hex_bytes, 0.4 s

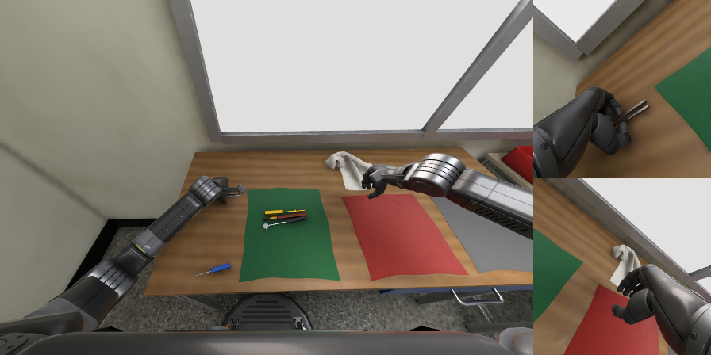R 337 472 353, -1 100 0, 1 0 100, 26, tips 15 27 125, 21 67 125, 4 67 125, -13 67 122, -27 70 109. L -170 607 423, 0 100 4, 6 4 -100, 5, tips 18 -32 107, 18 -60 108, 6 -44 74, -10 -40 66, -21 -39 60. Base. Head 0 49. Camera 1444, 0 76 66, 100 0 0

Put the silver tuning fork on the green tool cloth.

7FE7FC7FF800800800BB780080080080080080080080080080080080080080080080C800818800800800FFF7FF7E47E280A8337EE8028007B680280B7C68027F27BC800800800800800
